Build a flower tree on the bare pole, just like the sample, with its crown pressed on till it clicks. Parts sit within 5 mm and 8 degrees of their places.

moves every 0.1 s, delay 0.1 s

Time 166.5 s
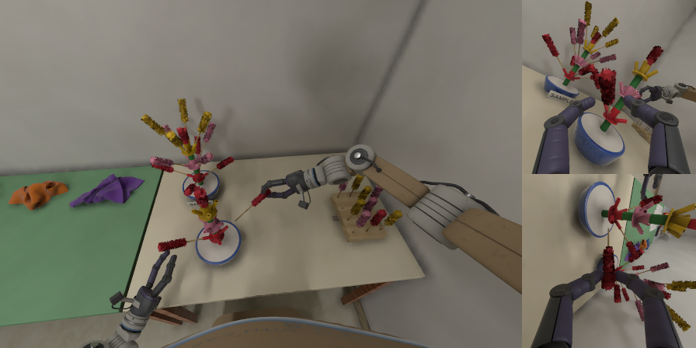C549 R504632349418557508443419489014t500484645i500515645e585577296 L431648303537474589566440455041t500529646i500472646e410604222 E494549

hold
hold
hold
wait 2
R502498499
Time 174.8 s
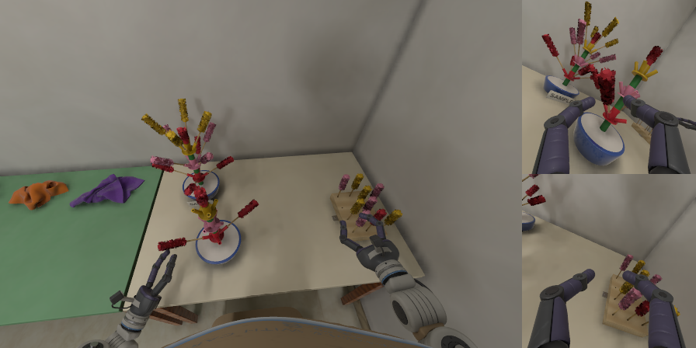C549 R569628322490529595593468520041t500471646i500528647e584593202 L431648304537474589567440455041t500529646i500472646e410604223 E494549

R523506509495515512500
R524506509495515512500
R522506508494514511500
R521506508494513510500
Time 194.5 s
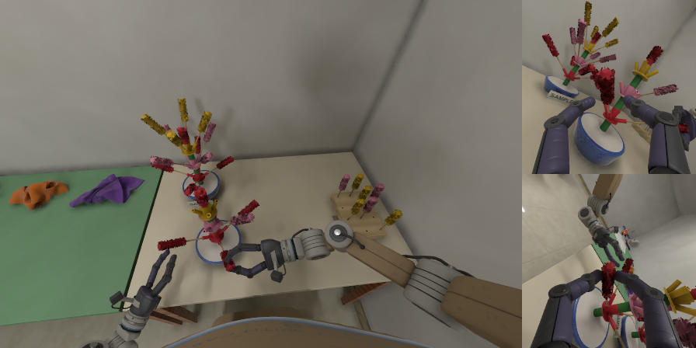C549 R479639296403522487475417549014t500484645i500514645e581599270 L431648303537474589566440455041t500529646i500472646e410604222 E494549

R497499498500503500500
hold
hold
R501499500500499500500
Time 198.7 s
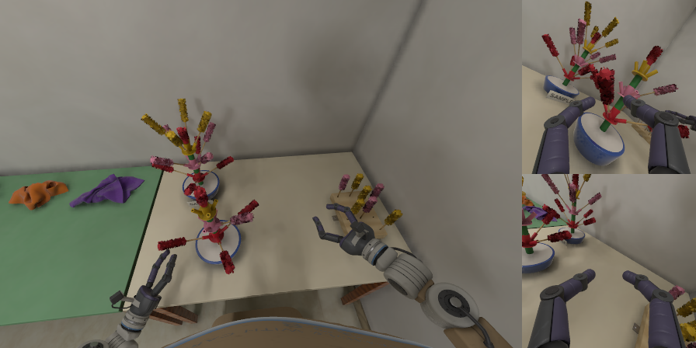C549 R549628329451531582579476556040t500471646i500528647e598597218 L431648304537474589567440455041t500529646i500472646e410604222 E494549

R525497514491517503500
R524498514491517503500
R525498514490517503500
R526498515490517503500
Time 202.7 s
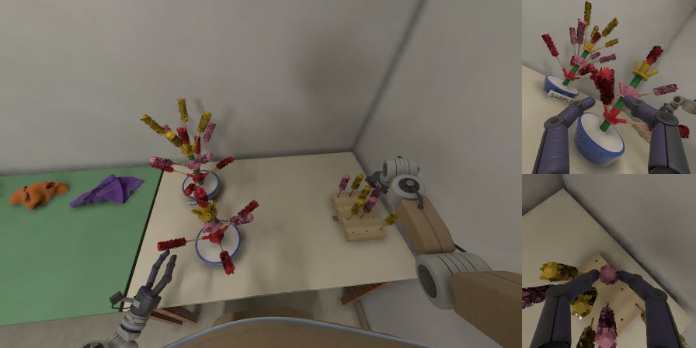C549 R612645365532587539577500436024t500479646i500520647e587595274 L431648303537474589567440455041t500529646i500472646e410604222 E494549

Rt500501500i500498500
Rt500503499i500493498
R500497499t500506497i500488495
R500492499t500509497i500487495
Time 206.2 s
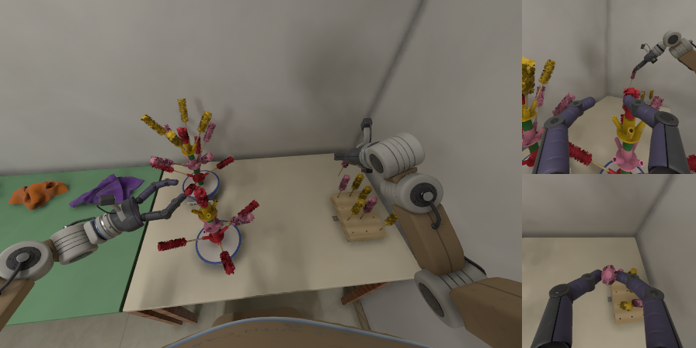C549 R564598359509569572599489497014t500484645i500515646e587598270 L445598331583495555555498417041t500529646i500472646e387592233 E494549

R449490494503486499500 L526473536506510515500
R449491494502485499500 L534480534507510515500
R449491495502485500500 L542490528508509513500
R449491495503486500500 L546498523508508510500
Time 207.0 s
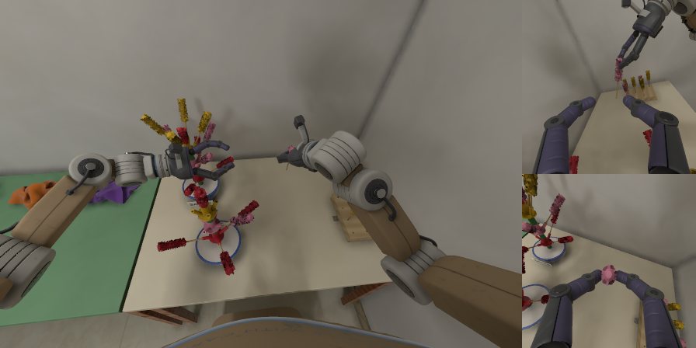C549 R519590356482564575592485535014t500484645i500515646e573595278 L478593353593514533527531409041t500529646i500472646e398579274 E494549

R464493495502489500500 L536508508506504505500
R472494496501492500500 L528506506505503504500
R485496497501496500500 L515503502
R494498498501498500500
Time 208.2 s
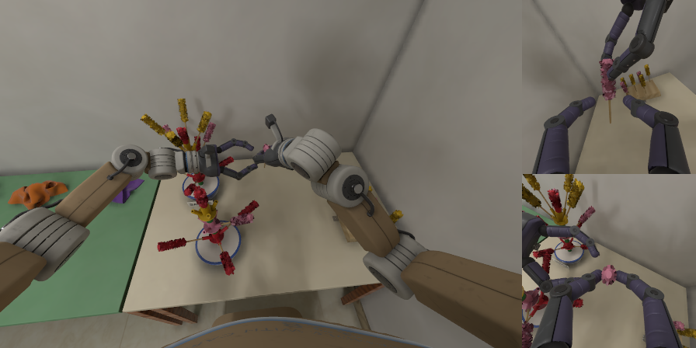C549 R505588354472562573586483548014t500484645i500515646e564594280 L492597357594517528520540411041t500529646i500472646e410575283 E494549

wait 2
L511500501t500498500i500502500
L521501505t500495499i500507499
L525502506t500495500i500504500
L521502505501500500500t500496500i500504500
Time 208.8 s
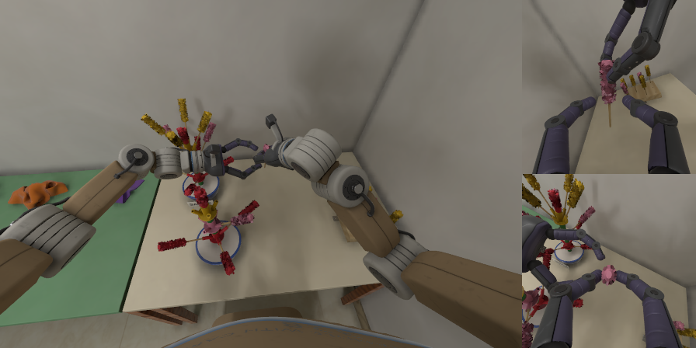C549 R505588354472562573586483548014t500484645i500515646e565594280 L497597358594517528520540411037t500527646i500473646e414574285 E494549

L512500502t500496501i500503501
Lt500496501i500504501
Lt500495500i500504500
Lt500494500i500505500
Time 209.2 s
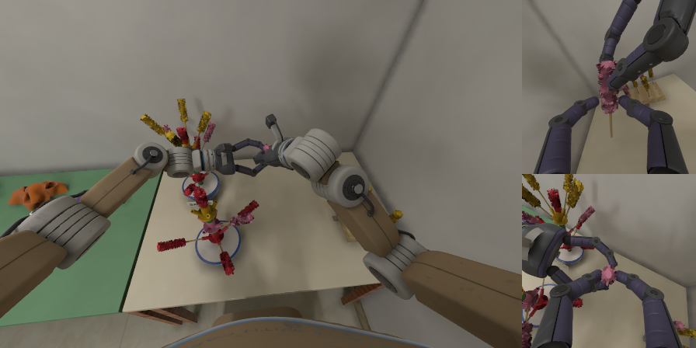C549 R505588354472562573586483548014t500484645i500515646e564594280 L502598360594517528520541411027t500522646i500478647e419572287 E494549

Lt500494500i500505500
Lt500499499i500502499
Lt500496498i500507498
Lt500493496i500512495
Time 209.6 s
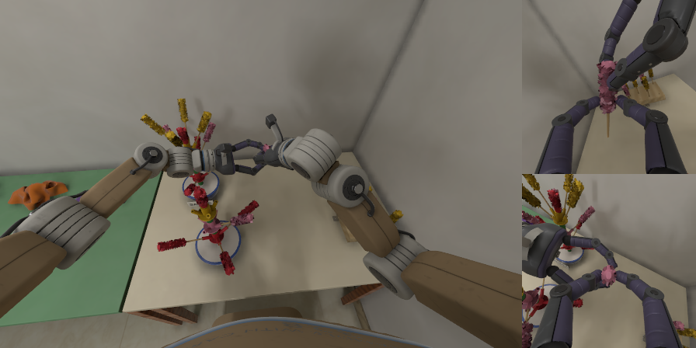C549 R505588354472562573586483548014t500484645i500515646e564594280 L502598360594517528520541411021t500518647i500480647e419573287 E494549

Lt500491496i500513495
Lt500491497
Rt500505498i500491497
Rt500502499i500497499
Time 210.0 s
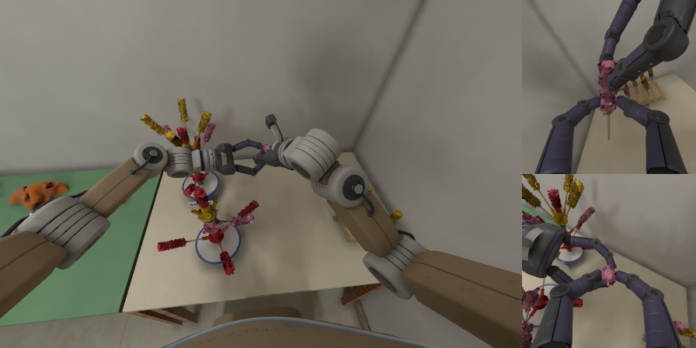C549 R504588354472562573586483548014t500484645i500515646e564594280 L502598360594517528520541411018t500517645i500483646e419573287 E494549

Rt500499500i500501500
Rt500497500i500503500
Rt500495500i500505500
Rt500494500i500505500
Ri500505500
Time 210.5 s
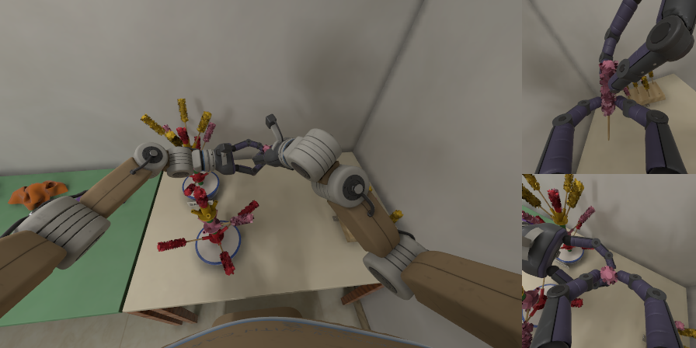C549 R505588354472562573586483548023t500480646i500519646e564594280 L502598360594517528520541411016t500516645i500484645e419573287 E494549

Ri500503500
R501497498t500494500i500507500 L498499498499500499500
R503491492 L488498499497498497500
R505486486500500499500 L475498500494495494500
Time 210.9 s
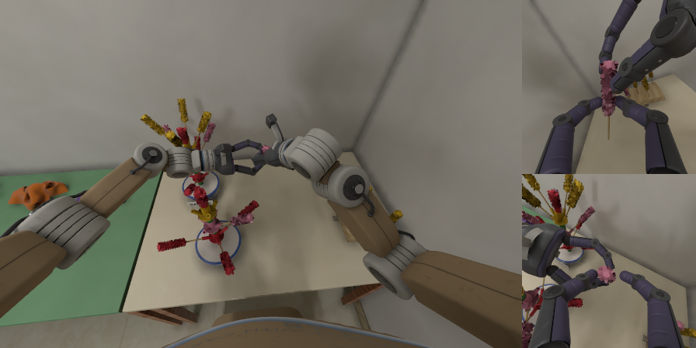C549 R505588354472562573586483548035t500474646i500525646e564594280 L501598360595516528520540410015t500516645i500484645e419573287 E494549

R511488483500497495500 L464498500491493492500
R517495485501493491500e489509484 L459499500489492490500
R522505490501491488500e491511479 L457500498488491489500
R525514496502490486500 L458500496488490489500
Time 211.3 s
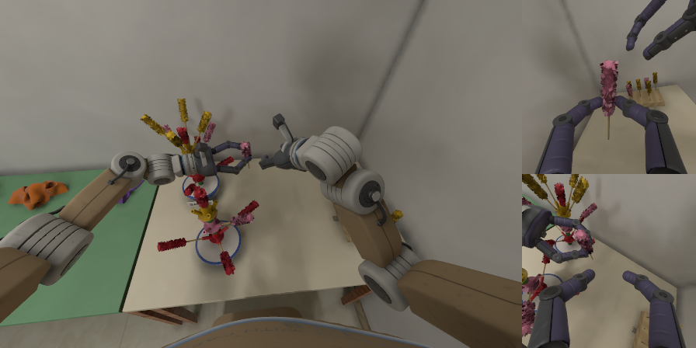C549 R510584348472563572581475553041t500471646i500528646e562596276 L486598361593509537534523409015t500516645i500485645e411577282 E494549

R526519500502489485500 L460500494488489489500
R525521500502489484500 L462502493488489489500
R525522500502489484500 L463503491488489489500
R525521501502489485500 L467502489488489490500
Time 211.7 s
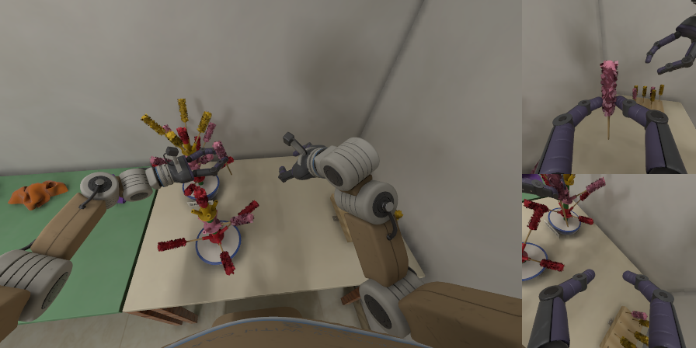C549 R521593348475568569564458564041t500471646i500528646e561601267 L468599360587503550550501413015t500516645i500485645e403585271 E494549

R525521501502489485500 L469503486488489490500e489516467
R524521500502489484500 L471504485488489490500
R524520501502489484500 L473505484488488491500
R525520502501489484500 L474505482488488491500
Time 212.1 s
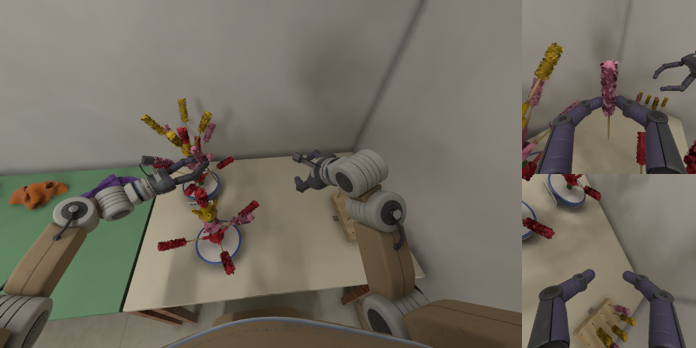C549 R531603349479571567541444572041t500471646i500528646e561603260 L454601355577502563562477425015t500516645i500485645e399592257 E494549

R524519502501489485500 L476505481488488491500
R524518502501489485500 L476506480488488491500t500492497i500509498
R523517503501489485500 L477506480488487491500
R523516504501489484500 L477505480488487491500
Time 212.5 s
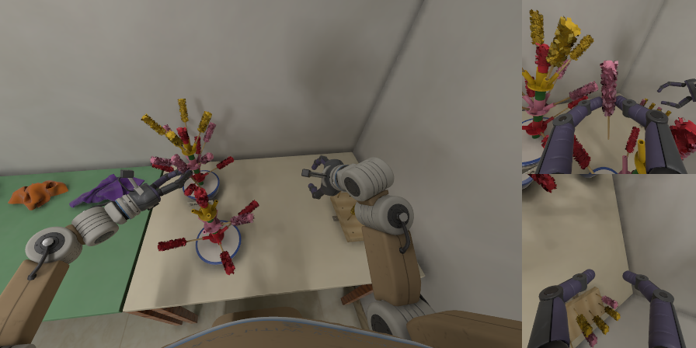C549 R541612350485574565515436576041t500471646i500528646e562604257 L443604347565506576570457443015t500516645i500484645e398598241 E494549

R522514505500489484500 L478506480488488491500
R523514506500489484500 L479506480488488492500t500492497i500511496
R521512506500489485500 L483507481489489493500
R520511507500489485500 L486508483491490493500
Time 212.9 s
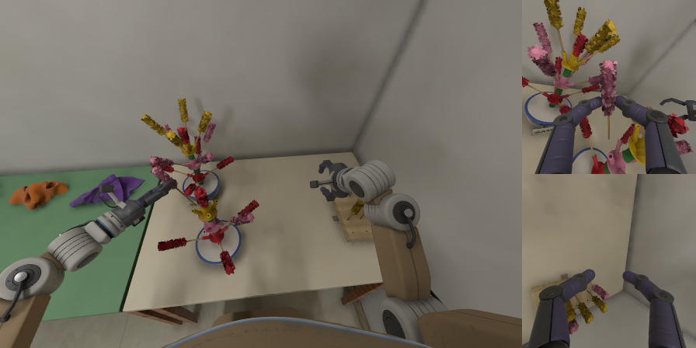C549 R550618353492577564488436576041t500471646i500528646e568604258 L433607340552513584572440465014t500515645i500484646e400600227 E494549

R520511507499489485500 L493510486493493495500
R520510507499490485500 L501510490496496497500
R520509508499490484500 L503507494498498498500
R519509509499489484500
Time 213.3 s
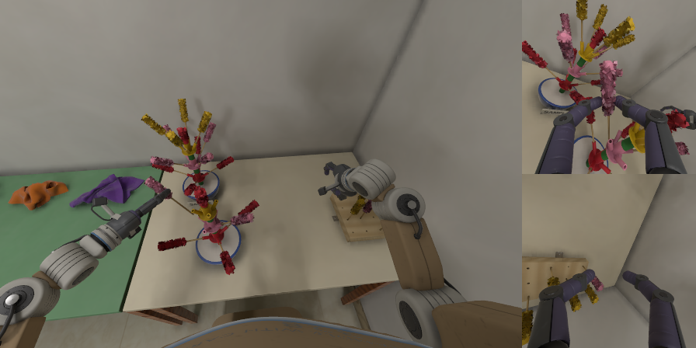C549 R559624356500579562462443573041t500471646i500528646e577603261 L430612335545518587570432478014t500515645i500484646e403601219 E494549

R517508509499489485500
R517507509498489485500
R517506509498489485500
R516505510499490485500
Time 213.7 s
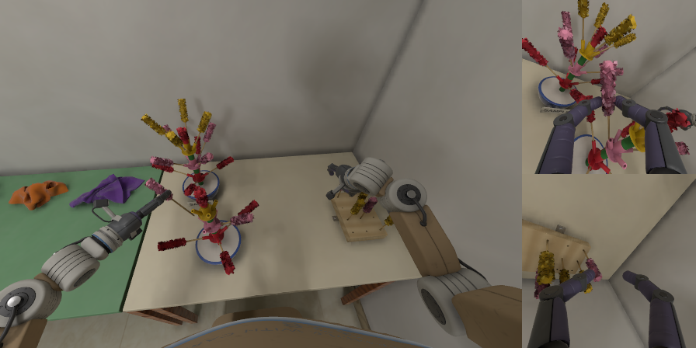C549 R566628361508579560439456566041t500471646i500528646e587599267 L430613335545518587570432478014t500515645i500484646e404601218 E494549

R516504511499490485500
R516504511498489484500
R516504511497489484500
R515503511498490485500
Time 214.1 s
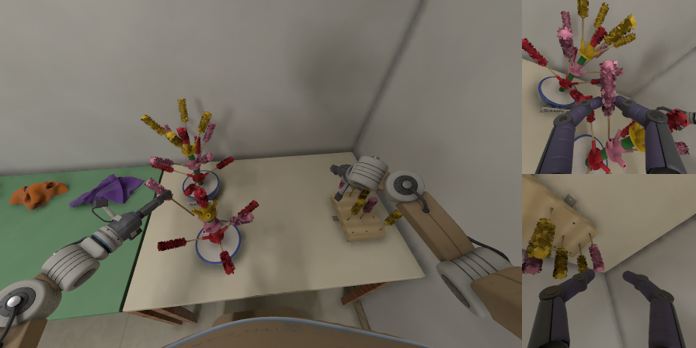C549 R573630365517578560421474556041t500471646i500528646e597592273 L430612335545518587570432478014t500515645i500484646e404601218 E494549

R515503511498491485500
R514502511498491486500
R512501509498492488500
R509500506499494491500
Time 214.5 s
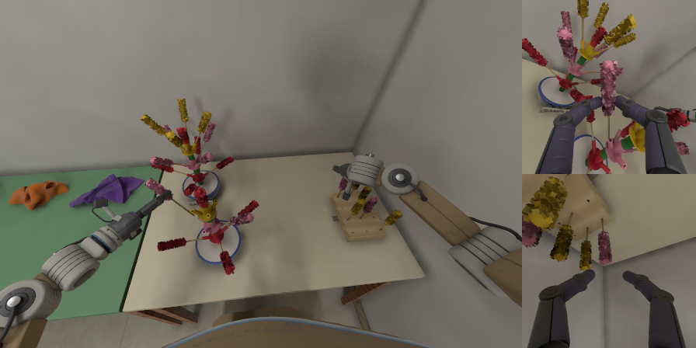C549 R580632371525575561411494545041t500471646i500528646e602586279 L430612334545518587570432478014t500515645i500484646e404601218 E494549

R504499503
R502499500500499498500
hold
hold
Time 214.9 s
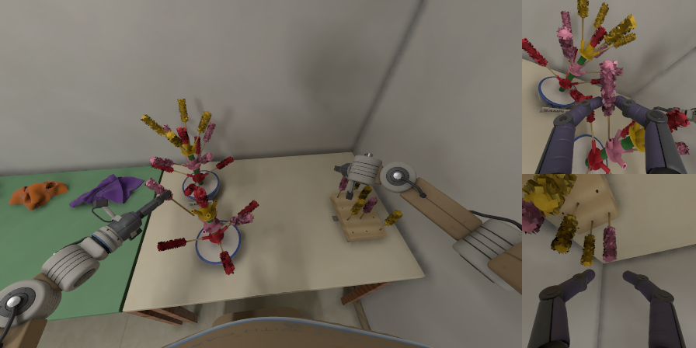C549 R582632372528574561409500541041t500471646i500528646e603583281 L430612334545518587570432478014t500515645i500484646e404601218 E494549

hold
hold
R499498499
R498498499 L499499500
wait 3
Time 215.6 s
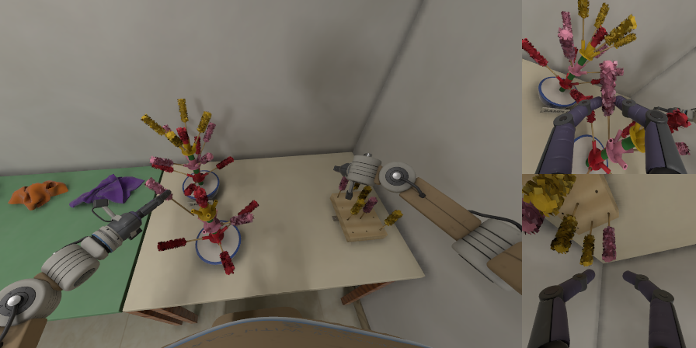C549 R581632372528574561409500541041t500471646i500528646e603583281 L430613335545518587570432478014t500515645i500484646e404601218 E494549

R501507501t500501500i500498500 L502501499500499499500
R503517504500500501500t500505499i500493498 L504504499500499497500
R504521505t500501500i500498500 L505504499
R504522506t500504499i500494499 L504503498
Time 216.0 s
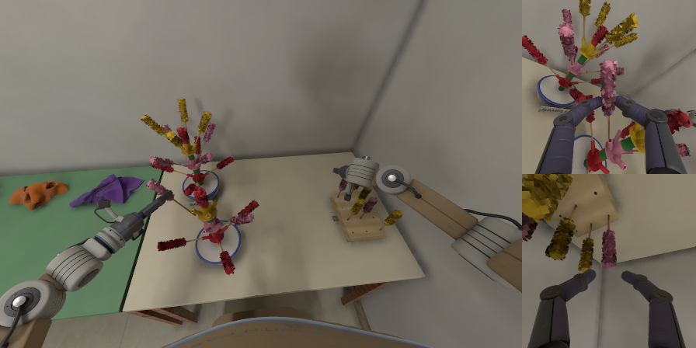C549 R582637373527574561409500541035t500473645i500525645e603582282 L431614335545517588568430479014t500515645i500484646e405602218 E494549

R503519505t500503501i500498501 L504503498
R502515503i500497501 L505504497
R501508501t500503501i500497501 L506505497
Rt500504500i500496500 L506506497
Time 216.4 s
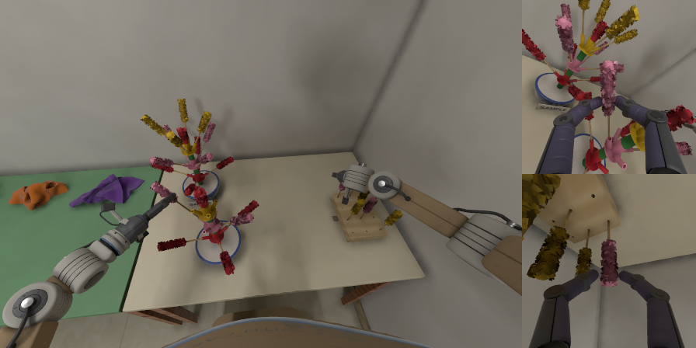C549 R583645376527574561409500541029t500477646i500522646e601582284 L433616334545517588568430479014t500515645i500484646e407602217 E494549

Rt500505500i500495500 L507507496
Rt500505500i500495500 L507507496
Rt500501500i500499500 L507506497
R500497499t500503499i500494498 L506505497
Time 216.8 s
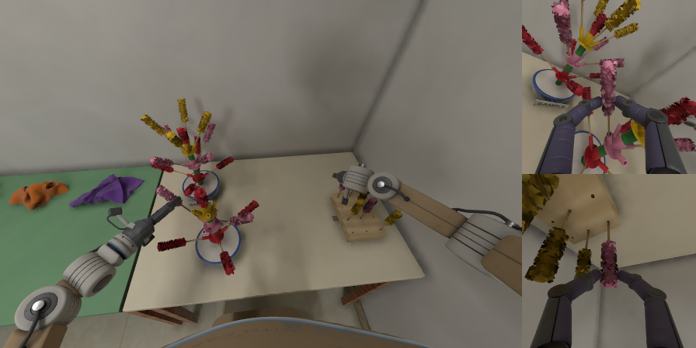C549 R583646376527574561409499541022t500480646i500519647e601582284 L436619333545517588568430479014t500515645i500484646e409603216 E494549

R500492499t500506497i500489496 L504504498
R500486499t500508497i500487495 L502502498
R500481499 L501500498
R500479499t500508498i500488496
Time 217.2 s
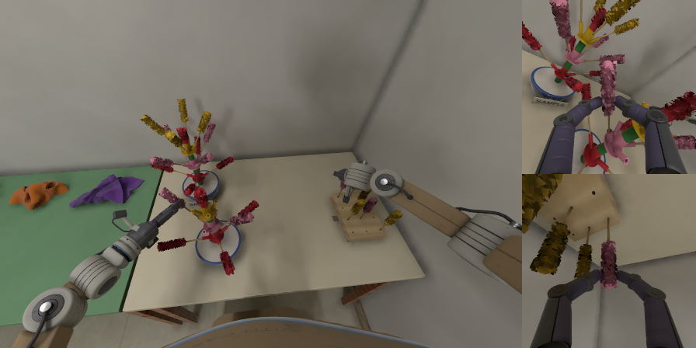C549 R583642376527574561409500541019t500481645i500517646e601582284 L437621333545517588568430479014t500515645i500484646e411603216 E494549

R501479499t500508497
R501482499
R500489499
hold
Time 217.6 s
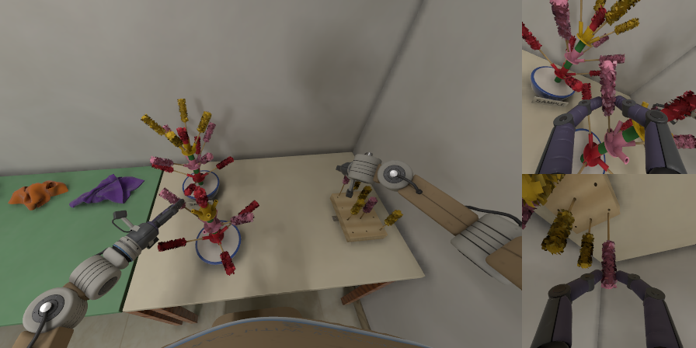C549 R584634376527574561409499541017t500483645i500516646e603581283 L438621333545517588568430479014t500515645i500484646e411603216 E494549

hold
R500498499
R498498498 Lt500494498i500508497
R490498494 Lt500498499i500503499
R483496491 L500499499t500501500i500499500
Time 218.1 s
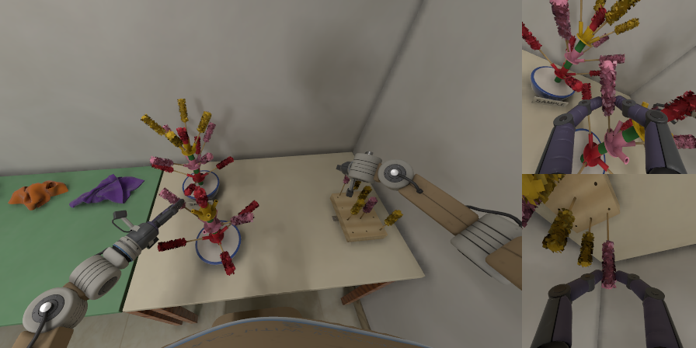C549 R583634376527574561409499541015t500483645i500515646e602582283 L438621333545517588568430479014t500515645i500484646e411603216 E494549

R486482492500500499500 Lt500503500i500497500
R495466494499501498500 Lt500505500i500495500
R504455497 Lt500513500i500488500
R509452499500501498500 L499498498t500511500i500490500
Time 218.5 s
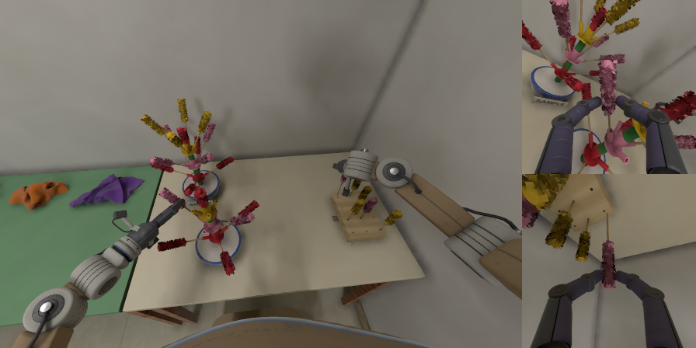C549 R578627373528574561409501541015t500483645i500515646e600584283 L438621333545517588568430479020t500518645i500481646e411603216 E494549

R514451501 L495496491
R518453501 L489493483501499500500
R521452501500500500500 L482491475501498501500i500499501
R521454501 L478492471502497502500t500500501
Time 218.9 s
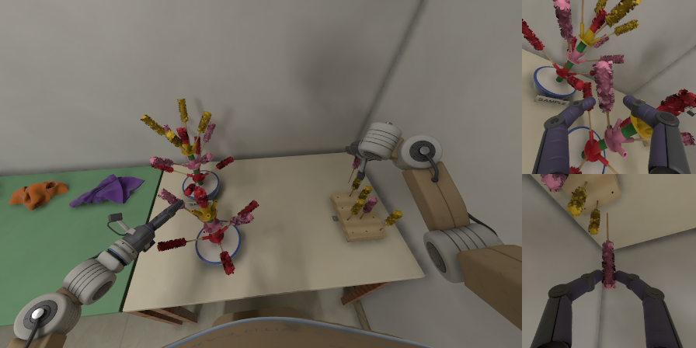C549 R584608373529574560409502542015t500483645i500515646e591588284 L435620329544517588568430479041t500529645i500472646e410602212 E494549

R521458502500500501500 L473495468503496504500
R520463502 L470498468503496504500
R517469502501500501500 L470498471501499501500
R513475501 L473498475499502498500
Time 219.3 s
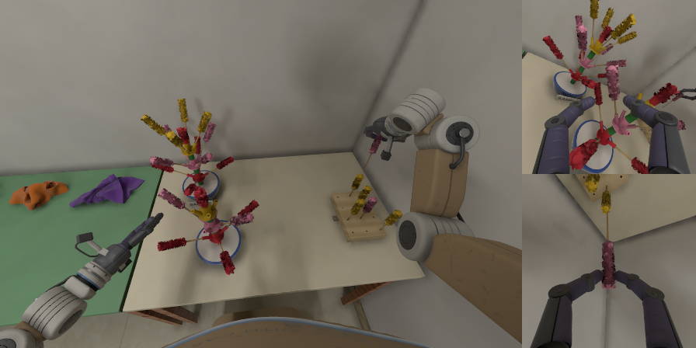C549 R593591374528575560409500541015t500483645i500515646e580585290 L424618317539516591572434481042t500529646i500471647e407597199 E494549

R507485500 L477498481498504496500
L482499486498504496500
L490499491499503497500
hold
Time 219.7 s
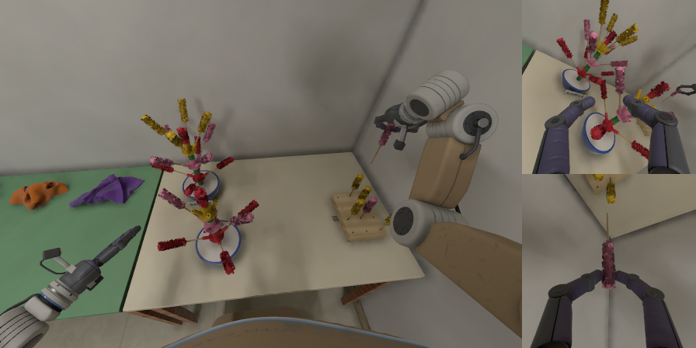C549 R596584375527574561409500541015t500484645i500515646e578583294 L414618308543516589569430479041t500529646i500471647e400592194 E494549

hold
hold
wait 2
R502498499
hold
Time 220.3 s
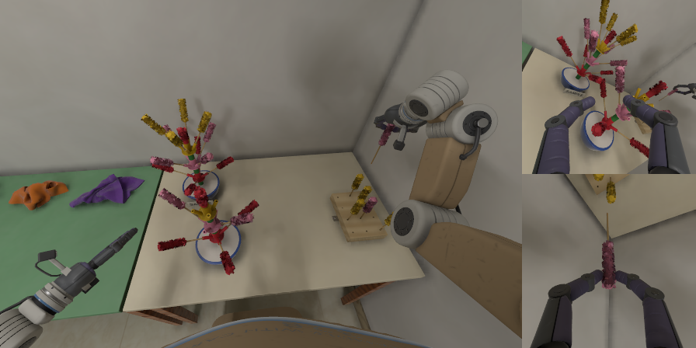C549 R596584375527574561409500541015t500484645i500515646e578583293 L413618308545516588568429479041t500529646i500471647e399591194 E494549

hold
hold
B499500503
B494499511
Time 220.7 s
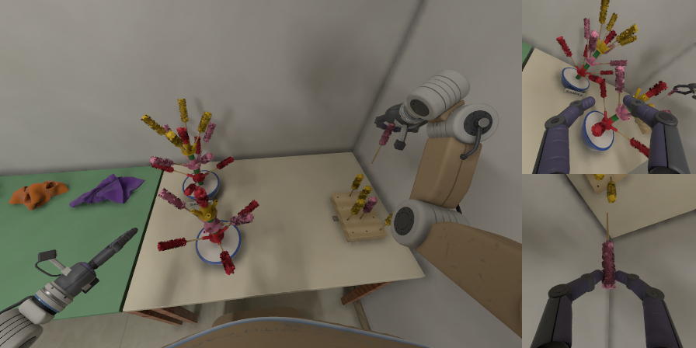C549 R597584375527574561409500541015t500484645i500515646e578582294 L413618308545516588568430479041t500529646i500471647e399591194 E494549

B487499521
B481498533
B475497545
B469495554
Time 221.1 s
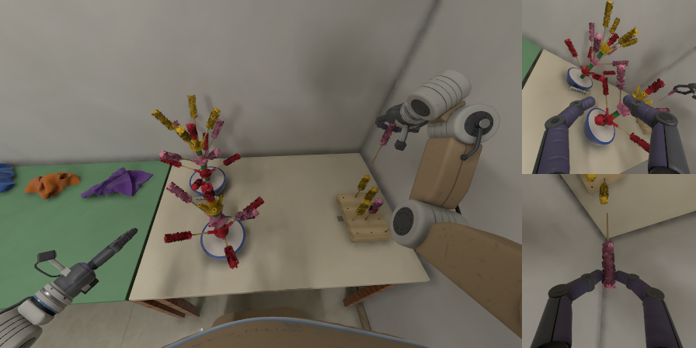C549 R597584374527574561409500541015t500484645i500515646e578583293 L414618307545516588568430479041t500529646i500471647e399591193 E494549

B464495562
Rt500506499i500489496 B460494569
B458493574
B456493578
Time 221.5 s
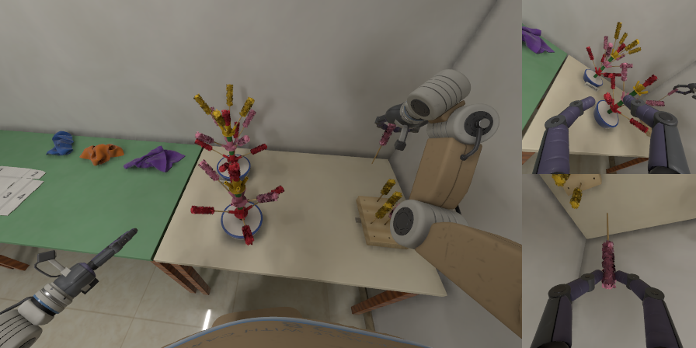C549 R597584375527574561409500541015t500483645i500515646e578583293 L414618307545516588568429479041t500529646i500471647e399591194 E494549

Rt500508498 B455493579
B455493579
B456493578
L501498500 B457493576
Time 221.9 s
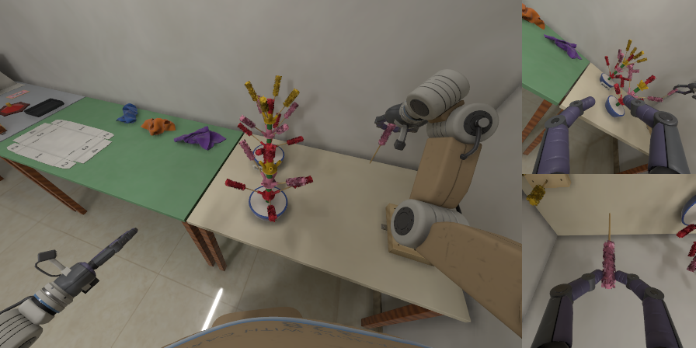C549 R597584375528574561409500541014t500484646i500515646e578582294 L414618308545516588568429479041t500529646i500471647e399591194 E494549

B460493571
B465494562
B469496554
B475497544
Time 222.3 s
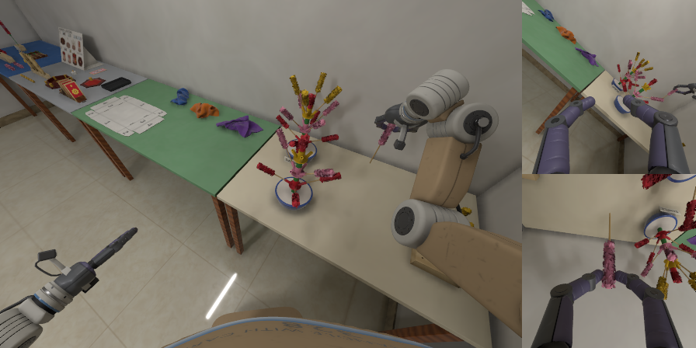C549 R597584375528574561409500541014t500484646i500515646e579582294 L413618308545516588568429478041t500529646i500471647e399591195 E494549

B481498533
B487498522
B494499510
hold
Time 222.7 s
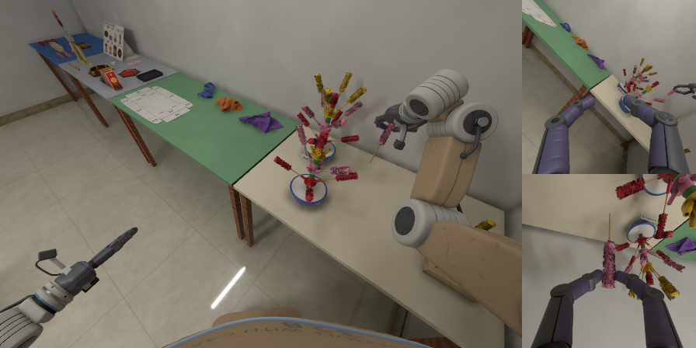C549 R597584376528574561409500541014t500484646i500515646e579582294 L413618308545516588568429479041t500529646i500471647e399591195 E494549

hold
hold
hold
hold
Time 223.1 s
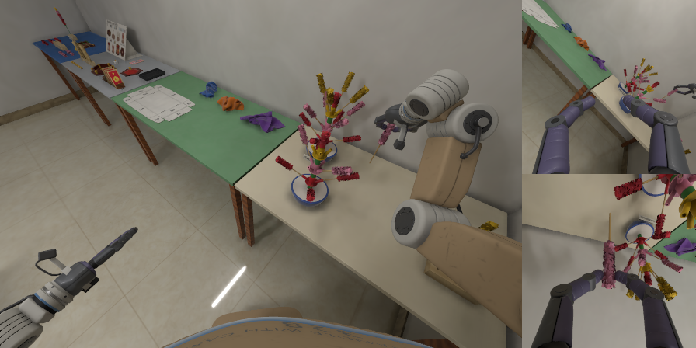C549 R597584375527574561409500541014t500484646i500515646e578582293 L413618308545516588568429479041t500529646i500471647e398591194 E494549

hold
hold
R490497498500497498500
R478494497500494495500
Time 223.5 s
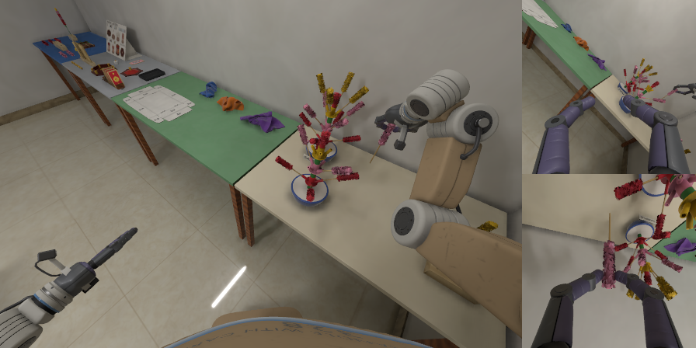C549 R597584375527574561409500541014t500484646i500515646e578582294 L413618308545516588568430479041t500529646i500471647e398591194 E494549

R466492496500492492500
R459491496500490490500
R452490496500487489500
R450489495500486489500
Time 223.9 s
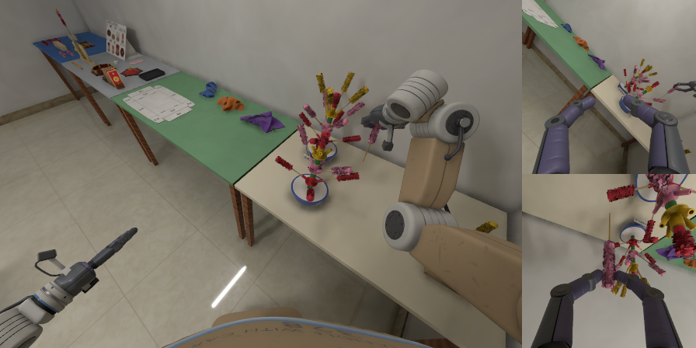C549 R584582374528571564405510531014t500484646i500515646e573583293 L413618308545516588568430479041t500529646i500471647e398591194 E494549

R447488495500486488500
R447489496500486488500
R446490496500486488500
R448491495499485488500e477491505
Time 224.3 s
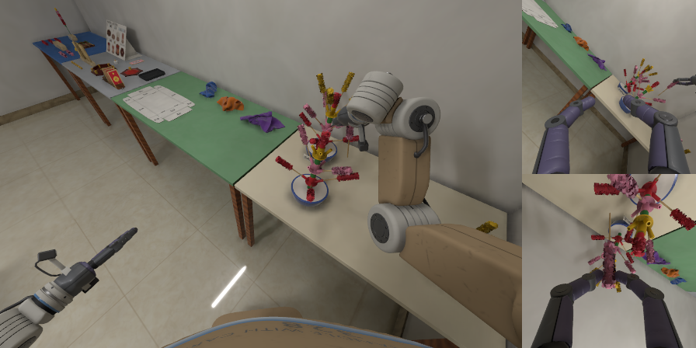C549 R562577373527566570404527511014t500484646i500515646e566582295 L413618308545516588568429479041t500529646i500471647e399591194 E494549

R450494494499485488500e478491504
R453497495500485488500e483492503
R457502495499485489500e490494503
R462507495499485489500e496496503
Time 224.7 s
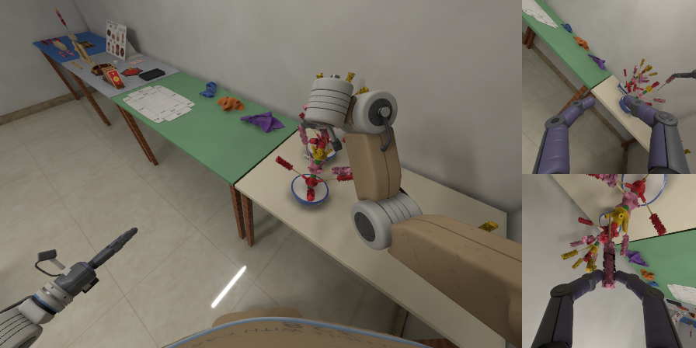C549 R539575372524562575411545491014t500484646i500515646e557579296 L413618308545516588568429479041t500529646i500471647e399591194 E494549

R467514494499484489500e501499501
R473521494498484489500
R480532494497484490500
R487540494497484490500
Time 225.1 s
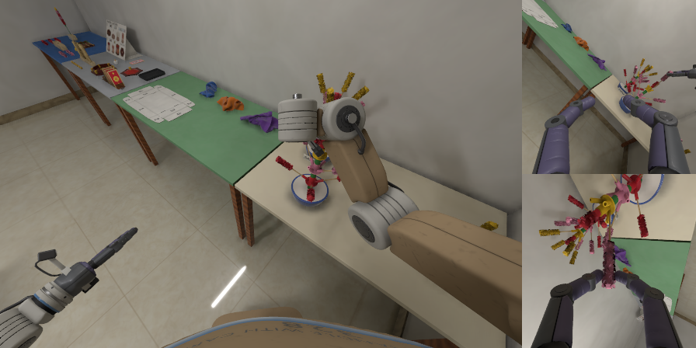C549 R524581370517560578424559472014t500484646i500515646e557578297 L414618308545516588568429479041t500529646i500471647e399591194 E494549

R494542495497485491500
R499539497497488493500
R504532499498492496500
R507521501499495498500
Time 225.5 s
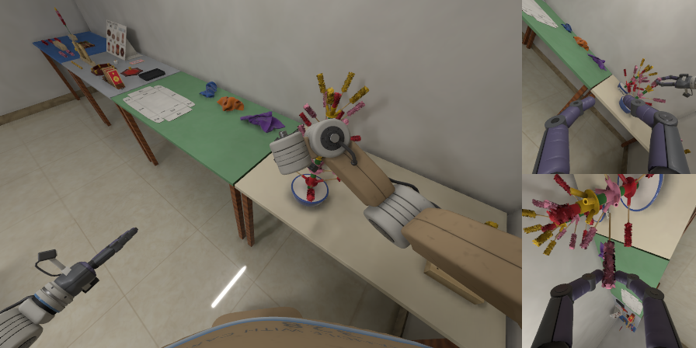C549 R520598368509561579440567455014t500484646i500515646e566578298 L414618308545516588568429479041t500529646i500471647e399591194 E494549

R506510501
R503502500499499500500
hold
hold
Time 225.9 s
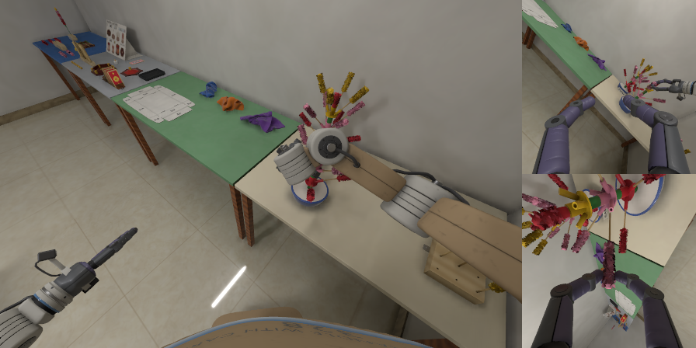C549 R521605369507562578444568452014t500484646i500515646e573574301 L413618308545516588568429479041t500529646i500471647e399591194 E494549

R503500500499500501500
R505502501499501502500
R505502501
R505502500
